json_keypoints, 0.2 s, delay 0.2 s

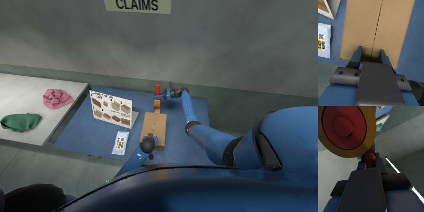R 636 -102 317, 24 94 -25, -92 31 25, 27. L 341 -12 210, 43 -13 -89, -28 -96 0, 52. Base. Head -12 56. Camera 98 -15 980, 55 -12 -83, -21 -98 0
{"right": {"points": [607.1, -214.4, 346.9, 658.0, -109.2, 311.1, 614.8, -94.8, 322.6]}, "left": {"points": [288.6, 2.8, 317.0, 330.5, -46.6, 209.9, 350.6, 22.0, 209.9]}, "base": [0.0, 0.0, 0.000], "head": [-0.209, 0.979]}

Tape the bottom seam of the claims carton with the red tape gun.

{"right": {"points": [604.5, -213.1, 373.3, 641.4, -103.1, 341.0, 623.0, -97.1, 346.5]}, "left": {"points": [290.8, 4.1, 306.5, 331.8, -45.6, 199.0, 351.9, 23.9, 198.9]}, "base": [-0.1, 0.0, 0.000]}
